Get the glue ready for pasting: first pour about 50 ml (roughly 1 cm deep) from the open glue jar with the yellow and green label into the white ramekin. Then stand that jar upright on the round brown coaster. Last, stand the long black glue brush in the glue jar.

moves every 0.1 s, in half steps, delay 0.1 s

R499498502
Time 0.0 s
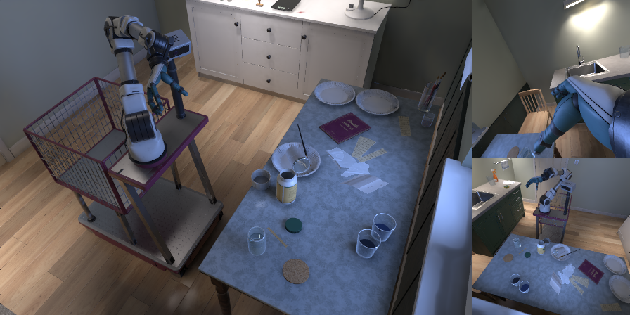C545 R437685503560560447438492422096t515488623i521606624m504606625r487607622e365679627

hold
R503498500501498498500
R511500498502494497500
R521504495505488496500
R529508493506484495500
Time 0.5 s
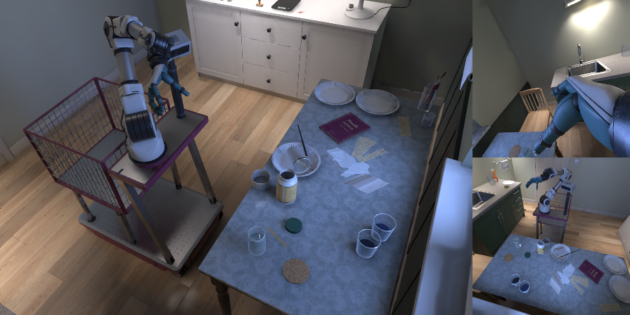C545 R439685502561560449440494421096t515488623i521606624m504606625r487607622e365678625

R537508492509482491500e488472468
R547510492510478490500e488464458
R555512492511476488500e485458445
R563516493514474488500e484454435
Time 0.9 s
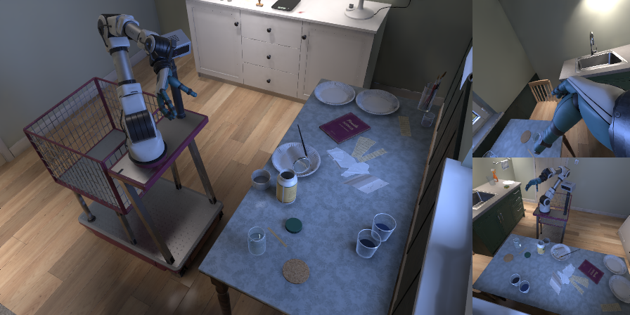C545 R448688501570559461451502413096t515488623i521606624m504606625r487607622e362672618

R569516495515472486500e489452429
R577518495514470483500e493450419
R578520496515472481500e497450413
R582524498517474480500e505450406
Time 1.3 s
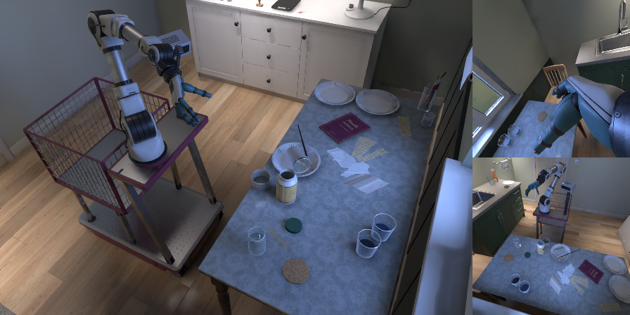C545 R466692500584553486473518405096t515488623i521606624m504606625r487607622e360658597

R585528501517476480500e514452400
R589532501517478480500e526454396
R590538500517482480500
R589546501515486481500
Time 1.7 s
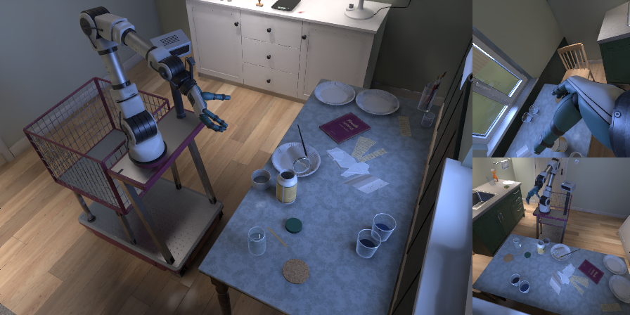C545 R486699500591541508493532406096t515488623i521606624m504606625r487607622e366648575

R584552502513490485500
R584564505512494486500
R580574504510498490500e586486411
R571582506509502494500e594494417
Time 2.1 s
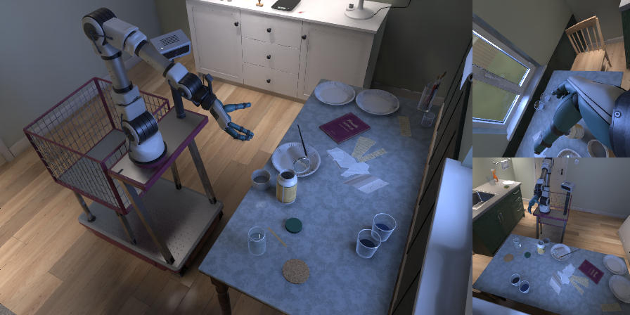C545 R505712501594530517503542409096t515488623i521606624m504606625r487607622e381643555

R565590509506506499500
R555596509500508503500
R545602509497510505500e609518452
R536608515494512508500e615524468
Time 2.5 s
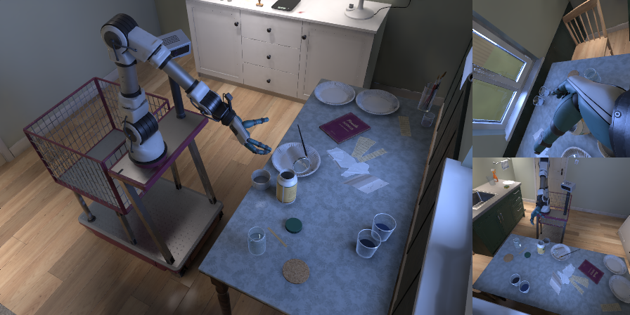C545 R517730501595529514500544410096t515488623i521606624m504606625r487607622e398644544

R526606518492512511500e610530482
R514606515488512514500e608536488
R504600515486512517500e602540498
R496596517483510517500e596542506
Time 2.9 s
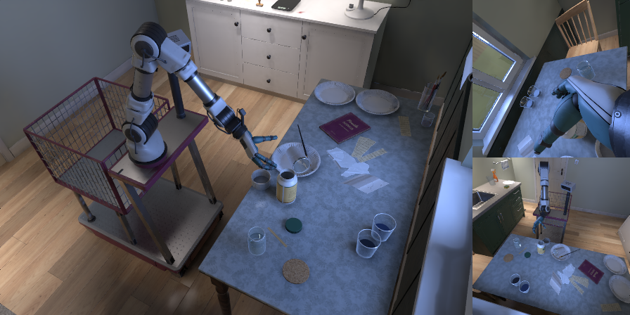C545 R523757504592539502487537408096t515488623i521606624m504606625r487607622e428653539

R490584515481510516500
R484580516480510518500
R482570515480508518500
R481558513481506516500
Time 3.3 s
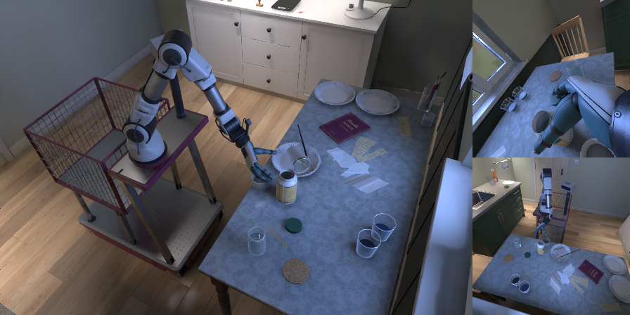C545 R521775506587549491478523405096t515488623i521606624m504606625r487607622e441660541

R479550512482506515500e554538528
R480540508485504511500e544534528
R483532507488504511500
R484522506489502509500
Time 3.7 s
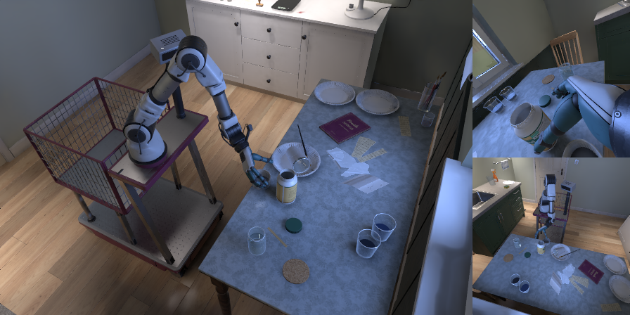C545 R516788508580557480472506404096t515488623i521606624m504606625r487607622e455669547

R489516505493502507500
R493508503495502504500
R496502502
hold
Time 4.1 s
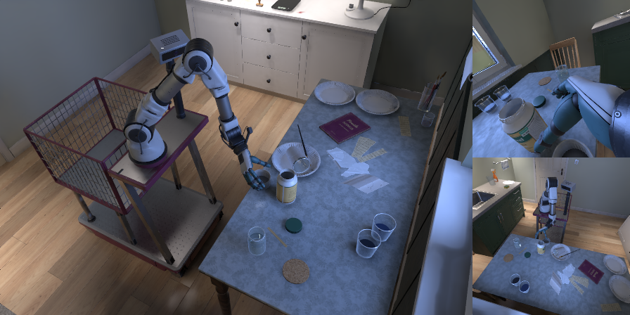C545 R515791509577559476470500404096t515488623i521606624m504606625r487607622e457671549

hold
hold
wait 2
R499494502
R498494503
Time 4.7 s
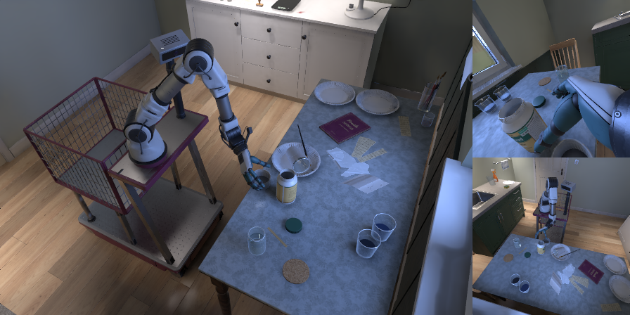C545 R514791509577559476470500404096t515488623i521606624m504606625r487607622e457671549

hold
hold
R508508499
R521520495
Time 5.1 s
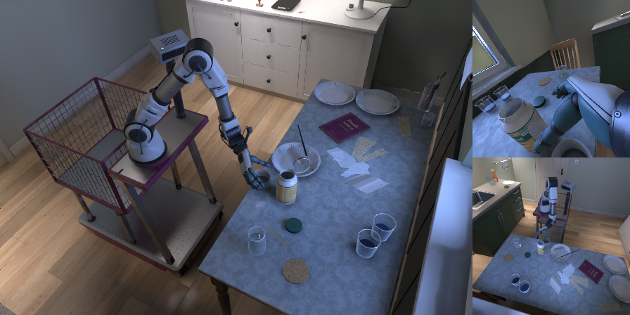C545 R514791509577559476471500404096t515488623i521606624m504606625r487607622e457671549

R537536492
R548546490
R561548486
R562542485
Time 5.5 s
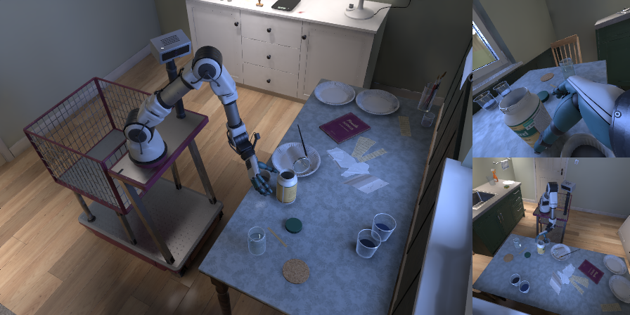C545 R524800507577559476470500404096t515488623i521606624m504606625r487607622e465679548

R552530485
R542520488
R530510492
R521506495
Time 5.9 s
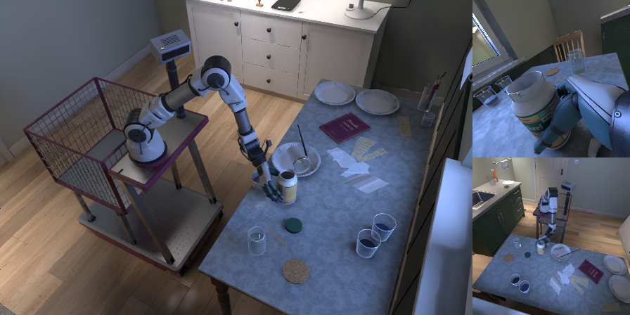C545 R535806503577559476470500404096t515488623i521606624m504606625r487607622e472688547

R511500498
hold
hold
Rt500505501i500495501m500495500r500495500
hold
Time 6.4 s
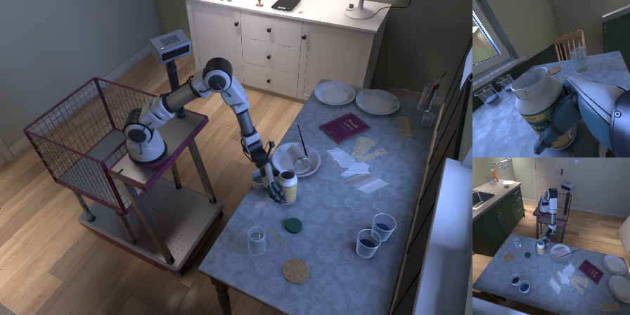C545 R537807503577559476470500404096t515488623i521606624m504606625r487607622e473690546

Rt500505501i500493501m500495500r500495500
Rt500501501i500494500m500495500r500495500
Ri500495500m500495500r500495500
R497498500i500496500m500495500r500495500
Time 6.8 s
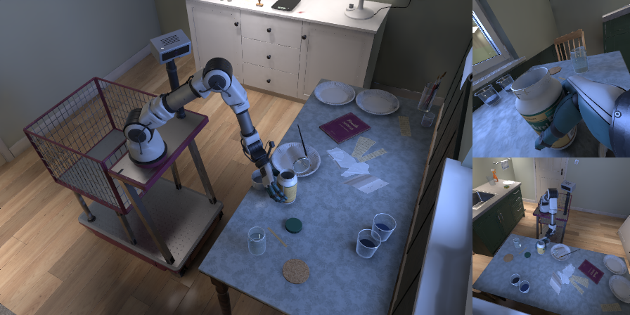C545 R537807503577559476471500404092t515492624i521597626m504600625r488600622e473690546

Ri500495500m500495500r500495500
Ri500495500m500495500r500495500
Ri500496500m500495500r500495500
Ri500501500m500495500r500495500
